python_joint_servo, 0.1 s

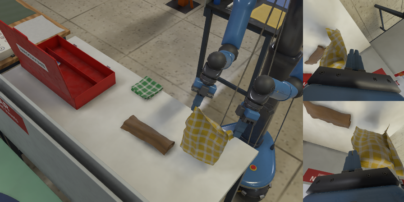R joints -18 24 102 -9 -97 -16, 628 -77 297, 50 0 -87, -43 87 -24, 2. L joints -11 22 106 -5 -98 -42, 626 134 300, 50 0 -87, 66 64 38, 2. Torso joints 827. Base. Camera 1457 400 1305, -52 -46 -72, -68 74 3
right.servo_j([-0.307, 0.413, 1.786, -0.149, -1.696, -0.271])
right.gripper.move(0.002)
left.servo_j([-0.185, 0.378, 1.853, -0.090, -1.713, -0.725])
left.gripper.move(0.002)
torso.move(0.827)
base.move(0.000, 0.000, 0.000)

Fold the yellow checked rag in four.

right.servo_j([-0.306, 0.419, 1.785, -0.149, -1.702, -0.273])
left.servo_j([-0.179, 0.385, 1.849, -0.082, -1.717, -0.596])
left.gripper.move(0.005)
